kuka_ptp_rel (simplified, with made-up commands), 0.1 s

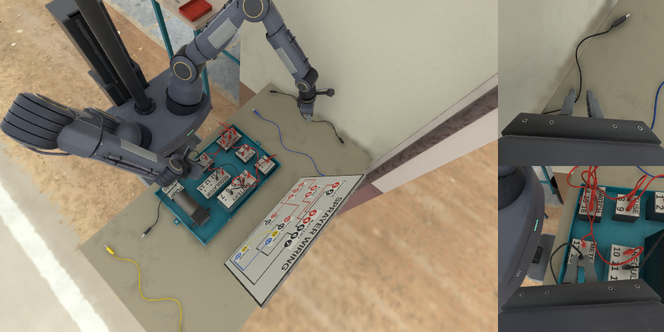R joints -14 30 -2 123 26 36 -114, 333 -23 75, -15 53 -83, 96 27 0, 10. L joints 27 32 -4 92 -29 29 -161, 500 485 36, 28 16 -95, 51 -86 0, 21. Torso joints 470. Base. Camera 689 -186 946, -22 31 -93, 73 68 5

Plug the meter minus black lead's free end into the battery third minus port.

R: PTP_REL {A1 0.19, A2 0.38, A3 0.12, A4 -0.01, A5 0.12, A6 -0.34, A7 -0.26}
R: GRIP(0.1)
L: PTP_REL {A1 0.13, A2 0.18, A3 0.00, A4 -0.03, A5 -0.03, A6 -0.19, A7 -0.04}
